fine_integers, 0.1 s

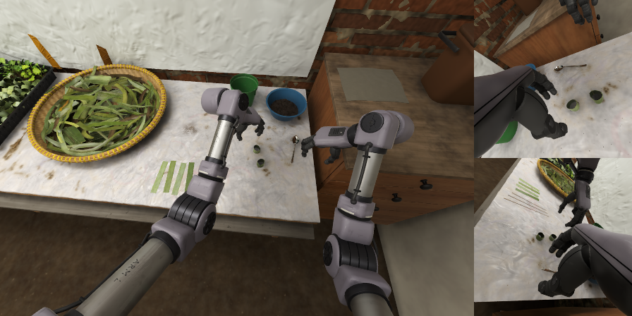R 596 -182 152, 0 0 -100, 29 96 0, 58, tips 15 10 125, 24 83 126, 5 83 125, -11 40 66, -27 38 60. L 668 55 115, 0 -1 -100, -57 82 0, 57, tips 15 -11 124, 24 -83 125, 5 -83 125, -11 -40 66, -27 -38 59. Base. Head 11 60. Camera 225 13 711, 49 10 -87, 20 -98 0
59603,-18229,15244,-4577,-31038,13,5807,1518,1014,12459,2376,8304,12569,500,8338,12534,-1128,3975,6576,-2704,3763,5992,66757,5460,11531,9290,-29948,104,5747,1490,-1071,12433,2380,-8331,12537,500,-8304,12507,-1130,-4004,6617,-2705,-3766,5946,0,0,0,1995,10506

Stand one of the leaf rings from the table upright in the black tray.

59290,-18191,14744,-3219,-31208,16,5848,1478,970,12455,2385,8298,12572,500,8320,12534,-1126,3975,6566,-2706,3765,6020,67263,3537,8831,9449,-29999,-18,5761,1482,-1035,12437,2412,-8326,12537,500,-8282,12519,-1128,-4033,6643,-2707,-3767,5978,-1,3,0,1993,10506
